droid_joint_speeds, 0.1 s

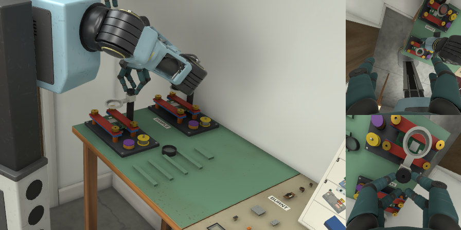R joints 53 21 -65 101 -122 104 154, 424 -43 155, 0 0 -100, -7 100 0, 26, tips 18 -21 131, 19 21 131, -19 10 128, -19 -11 128. L joints 128 36 -97 104 -57 97 -22, 397 108 438, 0 0 -100, 0 -100 0, 112, tips 19 66 131, 19 -66 131, -19 -66 131, -19 66 131. Torso joints 755. Base. Camera -737 -825 759, 79 42 -45, 50 -86 8

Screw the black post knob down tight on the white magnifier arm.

[0.01, 0.00, -0.01, 0.00, 0.01, -0.01, 0.00, 0.90, 0.000, -0.019, 0.000, 0.000, 0.019, 0.000, 0.000, 0.025, 0.006, 0.000, -0.022, 0.004, 0.00, 0.00, 0.00, 0.00, 0.00, 0.00, 0.00, 0.00, 0.000, 0.000, 0.000, 0.000, 0.000, 0.000, 0.000, 0.000, 0.000, 0.000, 0.000, 0.000, 0.000, 0.000, 0.000, 0.00]
